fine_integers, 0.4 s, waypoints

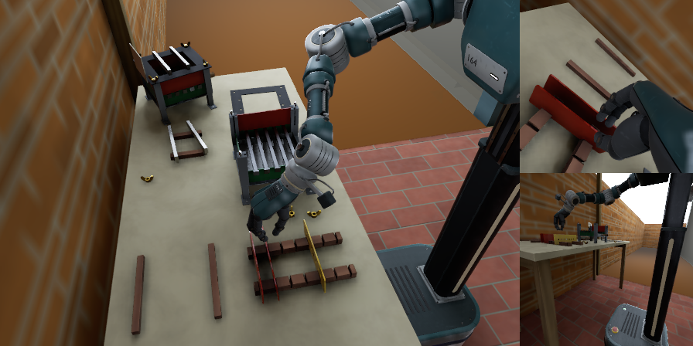R 600 123 907, 3 1 -100, 99 12 4, 13, tips 15 33 124, 24 61 125, 7 61 125, -10 41 66, -21 39 60. Base. Camera 686 648 1594, -10 -72 -68, -98 18 -4
59998,12307,90729,20727,23345,475,1318,1526,3282,12404,2412,6098,12505,653,6101,12508,-966,4065,6608,-2092,3868,5978,0,0,0

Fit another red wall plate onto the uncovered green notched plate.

60433,15345,89814,22012,22151,443,1271,1517,3255,12394,2415,6103,12504,656,6106,12505,-971,4073,6538,-2066,3861,5982,-3,2,3
